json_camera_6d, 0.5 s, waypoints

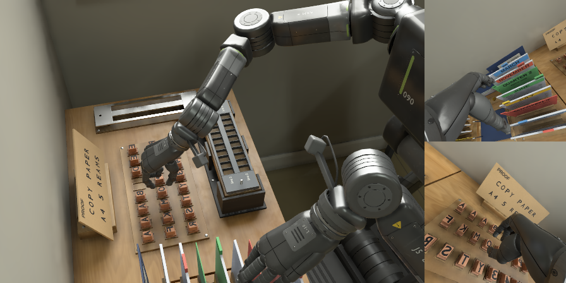R -129 105 1188, 0 66 75, -97 17 -16, 14, tips 15 26 124, 15 67 125, 7 43 74, -10 40 66, -22 39 59. L 102 200 745, 0 66 75, 93 -28 25, 96, tips 15 12 123, 21 -106 124, 4 -106 125, -13 -107 122, -28 -104 102. Base. Camera 1015, 1 -66 -75
{"right": {"position": [-0.129, 0.105, 1.188], "rotation": [0.230, 0.730, -0.643, -0.973, 0.169, -0.155], "gripper": 0.014, "thumb": [0.015, 0.026, 0.124], "index": [0.015, 0.067, 0.125], "middle": [0.007, 0.043, 0.074], "ring": [-0.010, 0.040, 0.066], "little": [-0.022, 0.039, 0.059]}, "left": {"position": [0.102, 0.200, 0.745], "rotation": [-0.373, -0.698, 0.611, 0.928, -0.280, 0.246], "gripper": 0.096, "thumb": [0.015, 0.012, 0.123], "index": [0.021, -0.106, 0.124], "middle": [0.004, -0.106, 0.125], "ring": [-0.013, -0.107, 0.122], "little": [-0.028, -0.104, 0.102]}, "base": [0.000, 0.000, 0.000]}

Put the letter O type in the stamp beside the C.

{"right": {"position": [-0.129, 0.122, 1.209], "rotation": [0.238, 0.729, -0.642, -0.971, 0.176, -0.160], "gripper": 0.014, "thumb": [0.015, 0.026, 0.124], "index": [0.015, 0.067, 0.125], "middle": [0.007, 0.043, 0.074], "ring": [-0.010, 0.040, 0.066], "little": [-0.021, 0.039, 0.059]}, "left": {"position": [0.102, 0.200, 0.745], "rotation": [-0.373, -0.698, 0.611, 0.928, -0.280, 0.246], "gripper": 0.096, "thumb": [0.015, 0.012, 0.123], "index": [0.021, -0.106, 0.124], "middle": [0.004, -0.106, 0.125], "ring": [-0.013, -0.107, 0.122], "little": [-0.028, -0.104, 0.102]}, "base": [0.000, 0.000, 0.000]}
